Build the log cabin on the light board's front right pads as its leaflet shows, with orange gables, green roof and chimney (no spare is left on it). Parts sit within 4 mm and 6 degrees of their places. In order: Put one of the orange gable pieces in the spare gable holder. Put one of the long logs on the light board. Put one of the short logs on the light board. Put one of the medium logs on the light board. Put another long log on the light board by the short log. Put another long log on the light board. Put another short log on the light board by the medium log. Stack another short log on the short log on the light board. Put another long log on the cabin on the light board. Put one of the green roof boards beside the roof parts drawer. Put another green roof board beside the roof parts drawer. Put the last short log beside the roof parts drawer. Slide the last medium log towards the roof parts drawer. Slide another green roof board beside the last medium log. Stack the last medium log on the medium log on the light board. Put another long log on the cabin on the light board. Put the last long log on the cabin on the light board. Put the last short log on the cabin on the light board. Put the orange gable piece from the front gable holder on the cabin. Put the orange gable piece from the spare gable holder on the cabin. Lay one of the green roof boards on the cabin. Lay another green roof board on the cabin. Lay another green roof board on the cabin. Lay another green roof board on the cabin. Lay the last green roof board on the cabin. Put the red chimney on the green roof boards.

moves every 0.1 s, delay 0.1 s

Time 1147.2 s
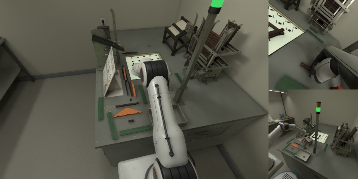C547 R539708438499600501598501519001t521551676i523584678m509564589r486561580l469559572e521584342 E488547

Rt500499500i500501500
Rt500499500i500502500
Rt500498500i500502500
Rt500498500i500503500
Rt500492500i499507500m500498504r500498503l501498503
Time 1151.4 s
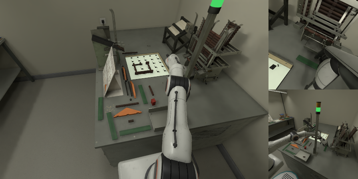C547 R602701471496598521598500519099t521484675i521647677m509562605r486557594l470555585e551610349 E488547

hold
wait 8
R499506499
R499513499
R499516499
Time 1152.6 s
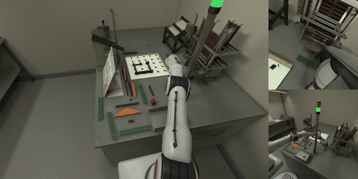C547 R602701471496598521598500519099t521484675i521647677m509562605r486557594l470555585e551611349 E488547

R499512499
R498508498
R497504498
R494501497
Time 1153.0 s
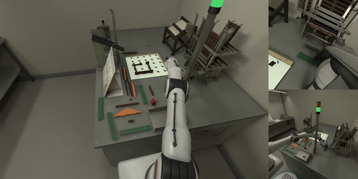C547 R601708471496598521598500519099t521484675i521647677m509562605r486557594l470555585e551614350 E488547

R492500494
R490499492
R490499491i500502499
R489498490
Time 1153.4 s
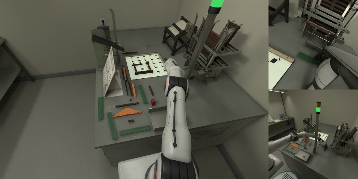C547 R599709469496598522598500519099t521484675i522647677m509562605r486557594l470555585e550610350 E488547

R489499489i500503499
R489499489
R490499490
R490498491
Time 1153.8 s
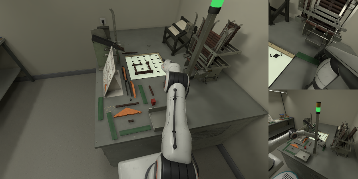C547 R594709465496598522598500519099t521484675i522648676m509562605r486557594l470555585e548602348 E488547

R490499491i500499500
R494499494i500499500
hold
hold
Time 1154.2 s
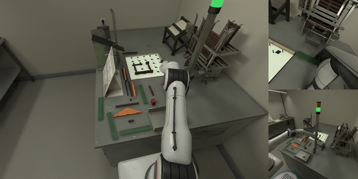C547 R590708462496598522598500519098t521484675i522645677m509562605r486557594l470555585e546598347 E488547

Ri500505498
Ri500506498
Ri500507497
Ri500508497
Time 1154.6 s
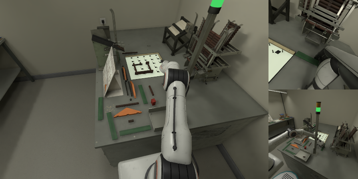C547 R590708462496598521598500519098t521484675i522645677m509562605r486557594l470555585e546598347 E488547

hold
Ri499507497
Ri499507497
R501494499i500503499
R505485500
R508478501i500501500
R508475501
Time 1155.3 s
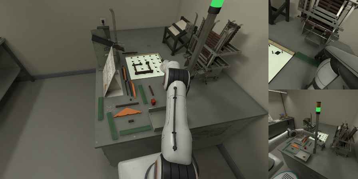C547 R591706462496598521598500519099t521484675i521648676m509562605r486557594l470555585e547597347 E488547

R506480500
hold
hold
R499500499
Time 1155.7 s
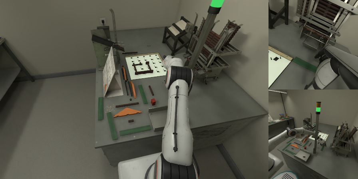C547 R594698463496598521598500519100t521484675i521649676m509562605r486557594l470555585e548593346 E488547

hold
R500498499
hold
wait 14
R508506502t500507502i500492502
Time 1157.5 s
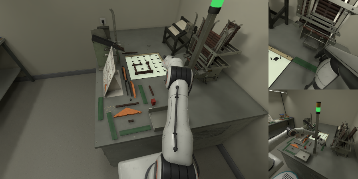C547 R594698463496598521598500519100t521484675i521649676m509562605r486557594l470555585e548593346 E488547

R517514504499499500500t500513502i500486502
R520517504t500517501i500483501
R517513504499499500500t500512500i500488500
R509507502t500509500i500489500
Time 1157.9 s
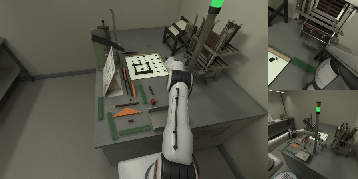C548 R600704465495598520598501520080t522497677i521634678m509562605r486557594l470555585e551601347 E488547

Rt500510500i500487500
Rt500513500i500488500
Ri500488498
Rt500510500i500488489
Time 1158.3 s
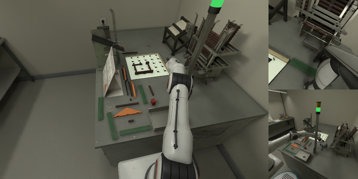C547 R602706465495598519598501520056t521512677i521618678m509562605r486557594l470555585e552604348 E488547

Rt500509496i501488483
Rt500510489i502489481
Rt501510483i501497491
Rt501506485i501497495
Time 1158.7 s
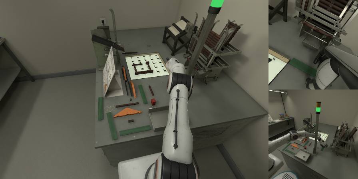C547 R602706465495598519598501520038t522523673i523603661m509562605r486557594l470555585e552604348 E488547

R500499499t500504491
Rt500502498i500499500
Rt499500500i500499500
R500503499t500502499
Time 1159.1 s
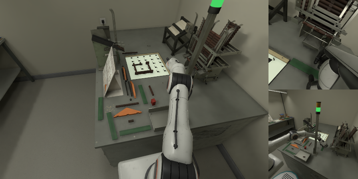C547 R602706465495598519598501520029t522530658i523600656m509562605r486557594l470555585e552604348 E488547

R500509499t500502500i500497499m500500499r500500499l500500499
R500513499501501500500t501503496i500500499m500500501r499500500l501500500
R500512500t501502497i500501500m500500501l501500500
R499510499m500500501l500500501
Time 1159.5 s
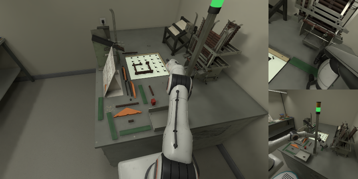C547 R603710466495598520598501520026t522532658i524598656m509562605r486557593l470555584e552607349 E488547

R499506499
R499502499
Rr501500500l501500500
hold
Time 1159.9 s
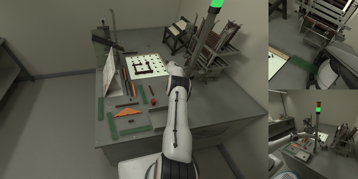C547 R602713466495598520598501519026t523534655i523600657m509562606r485557594l469555585e552610349 E488547

hold
R500499499t501505500i500496500
Rt501506500i500495500
Ri501495500
Ri501495500
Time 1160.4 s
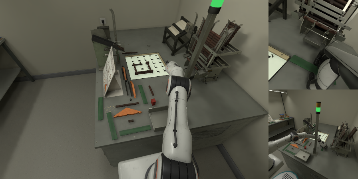C547 R603713466495598520598501519020t524538655i524596657m509562606r486557594l470555585e552610349 E488547

Rt500502500i500495500
Ri500495500
Rt500499499i500499499m500500499l500500499
Rt500501498i500497498m500500497r499501497l500501497
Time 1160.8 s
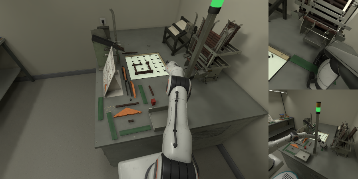C547 R603713466496598520598501519016t524539655i524593657m509562606r486557594l470555585e552610349 E488547

Rt501504497i501495497m500499495r500500496l501500496
Ri501496498r500500496l501501496
Rt501506499i501494499m500500495r500500496l501501496
Rm500500495r500500496l501501496
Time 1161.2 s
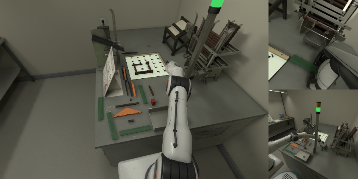C547 R603713466495598520598501519015t524540653i525591656m509561601r486557590l470556581e552610349 E488547

R497498498r500500496
R488497495m500500496r500501496l500501497
R480496492t500506498m500500496r500501496l500501497
R476496491
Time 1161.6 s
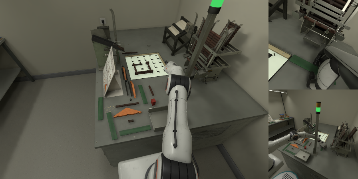C547 R599713464495598520598501519015t524540654i525591657m509561595r486557585l470557577e551608349 E488547

R475497491m500501496r499501496l500501497
R477498492
R478498492
R477499492m500502498r500502499l500501499
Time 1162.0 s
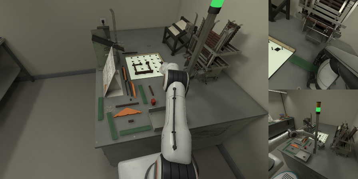C547 R589712461496598520598500519015t524540654i525591657m509562591r486558581l469559573e547600348 E488547

R476498491
R476499491
R476498491i501494498r499502499
R476499491
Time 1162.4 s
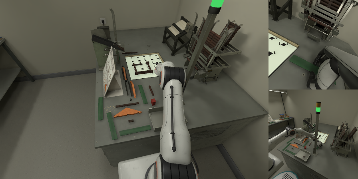C547 R579712458496598520598500519016t524540654i525591657m509564589r486560580l469560573e542595347 E488547

R476498492
R476500492
R477499491
R476500491
